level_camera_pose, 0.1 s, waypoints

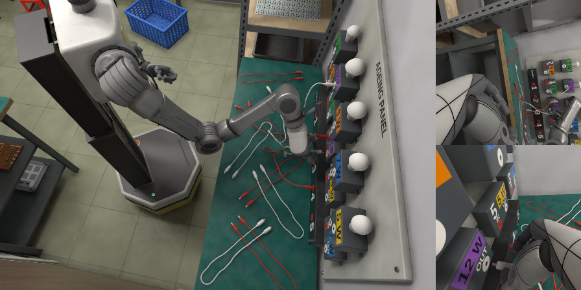R 327 867 399, 67 74 4, -22 25 -94, 2, tips 17 37 122, 19 61 124, 7 49 68, -11 47 60. L -252 990 843, 47 -27 -84, -84 -44 -33, 11, tips 16 -31 123, 18 -70 124, 7 -47 80, -11 -44 71. Base. Camera 1868, -2 90 45, 100 2 0
R582717350567574504478525406002t500500500i500500500m500500500r500500500 L437748461547473416416456467011t500500500i500500500m500500500r500500500 B500500500

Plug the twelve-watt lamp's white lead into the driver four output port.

R583717350564576505478526406000t501506498i501494497m500499501 L437748461547473416416457467012t500501500r500500499
